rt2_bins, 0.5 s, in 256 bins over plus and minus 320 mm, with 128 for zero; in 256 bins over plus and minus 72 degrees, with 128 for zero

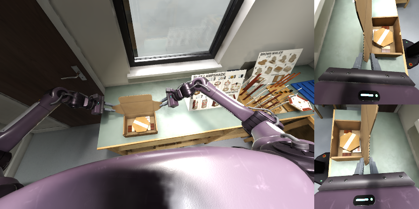R 499 -93 180, 16 64 -75, 98 -3 18, 16. L 507 231 181, 12 -65 -75, -98 2 -18, 23. Base. Head -8 58. Camera 124 -9 787, 52 -7 -85, -14 -99 0

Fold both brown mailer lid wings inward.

0 128 128 128 128 128 128 255 128 128 128 128 128 128 255 128 128 128 128 128
